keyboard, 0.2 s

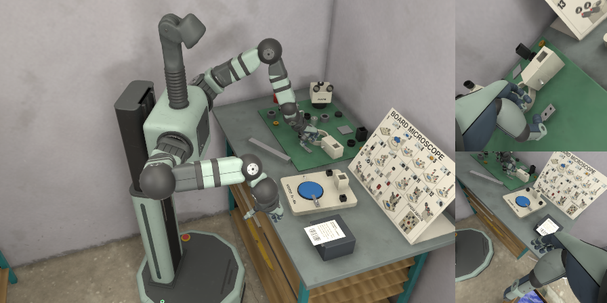R 60 955 850, -46 88 15, 83 35 44, 81, tips 13 -10 103, 18 89 104, 3 90 105, -11 90 102. L 304 1160 1431, -1 100 2, -85 0 -53, 15, tips 14 -20 90, 14 -59 91, 5 -37 63, -9 -34 55. Base. Camera 1209, -2 64 77, 100 4 0

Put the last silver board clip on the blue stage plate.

L> f1
